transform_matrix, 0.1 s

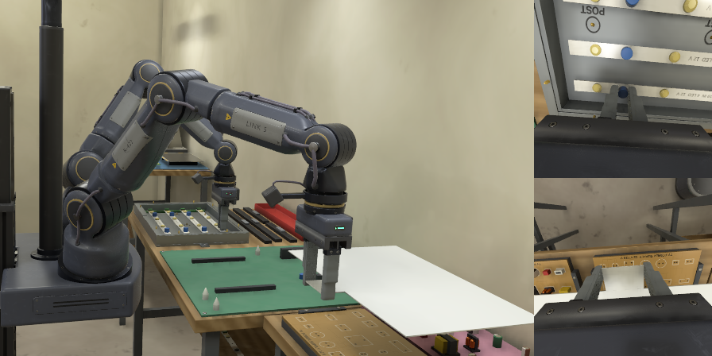R 357 -662 148, 0 0 -100, 0 100 0, 59. L 469 241 26, 0 0 -100, 1 100 0, 14. Base. Camera -70 -1522 465, 35 92 -15, 94 -35 6
right matrix: -1.000 -0.001 -0.002 0.357 -0.001 1.000 0.002 -0.662 0.002 0.002 -1.000 0.148; gripper: 0.059
left matrix: -1.000 0.009 -0.002 0.469 0.009 1.000 0.001 0.241 0.002 0.001 -1.000 0.026; gripper: 0.014
base: 0.000 0.000 0.000

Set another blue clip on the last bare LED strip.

right matrix: -1.000 -0.001 0.007 0.357 -0.001 1.000 0.001 -0.662 -0.007 0.001 -1.000 0.149; gripper: 0.050
left matrix: -1.000 0.009 0.000 0.469 0.009 1.000 0.000 0.241 0.000 0.000 -1.000 0.024; gripper: 0.029
